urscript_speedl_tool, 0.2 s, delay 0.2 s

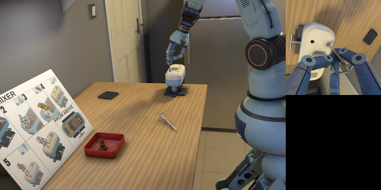R 118 359 1341, -39 92 0, -83 -35 43, 0, tips 0 1 141, 10 0 146, -3 5 143. Base. Camera 550, -3 37 93, 100 7 0

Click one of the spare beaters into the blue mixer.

speedl(in_tool([0.001, 0.004, -0.006, 0.00, 0.00, 0.00]), a=5)
rq_move(225)
set_thumb([0.000, 0.000, 0.000])
set_index([0.000, 0.000, 0.000])
set_middle([0.000, 0.000, 0.000])
set_base([0.000, 0.000, 0.00])
